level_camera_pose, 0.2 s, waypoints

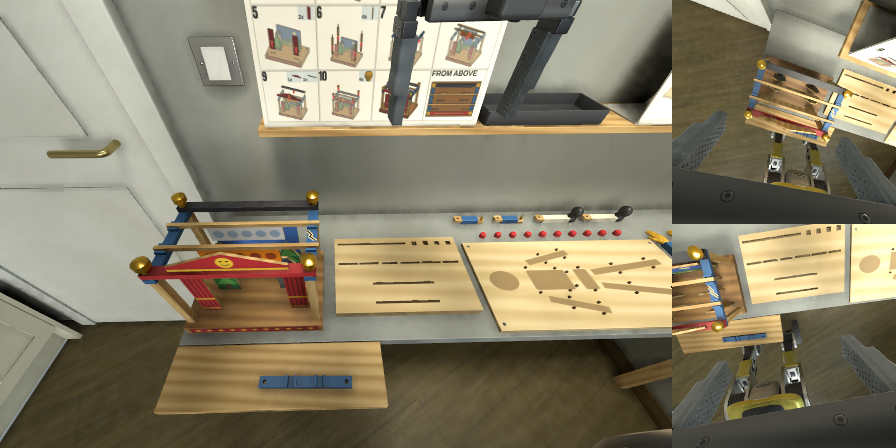R 120 112 267, 0 100 0, 99 0 12, 110. L -246 13 380, 0 100 0, 99 0 12, 110. Base. Head -7 47. Camera 593, 0 73 68, 100 0 0
R530528317500600500599500512110 L439503345500600500599500512110 B500500500 E500500

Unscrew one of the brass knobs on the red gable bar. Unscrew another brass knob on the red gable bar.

B506500521
